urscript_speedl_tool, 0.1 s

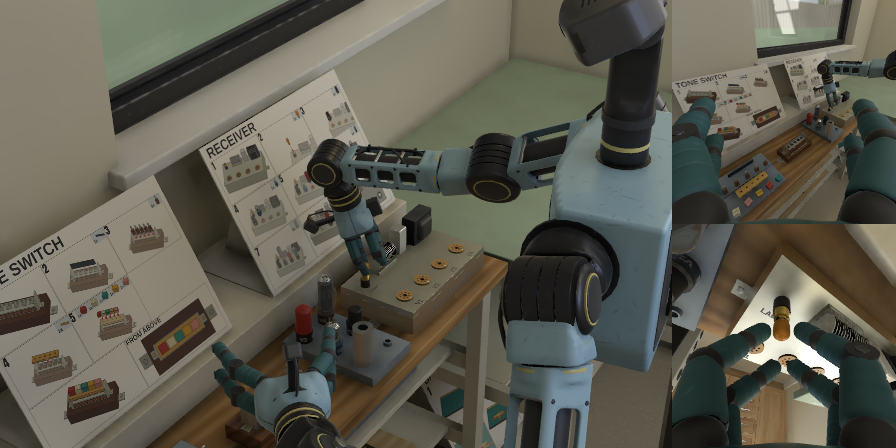R 43 1136 1751, 34 94 2, -4 0 100, 18, tips 18 -18 131, 19 16 131, -19 10 128, -19 -11 128. L -89 821 1059, -23 7 97, 97 2 23, 112, tips 19 66 131, 19 -66 131, -19 -66 131, -19 66 131. Base. Camera 1241, -1 52 86, 100 2 0

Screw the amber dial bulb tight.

speedl(in_tool([0.005, 0.039, -0.002, -0.67, 0.03, -1.91]), a=5) # right
rq_move(203) # right
set_thumb([0.000, 0.019, 0.007]) # right
set_index([0.000, 0.000, 0.000]) # right
set_middle([0.000, 0.011, 0.003]) # right
set_ring([0.000, -0.011, 0.003]) # right
speedl(in_tool([0.000, 0.000, 0.000, 0.00, 0.00, 0.00]), a=5) # left
rq_move(0) # left
set_thumb([0.000, 0.000, 0.000]) # left
set_index([0.000, 0.000, 0.000]) # left
set_middle([0.000, 0.000, 0.000]) # left
set_ring([0.000, 0.000, 0.000]) # left
set_base([0.000, 0.000, 0.00])
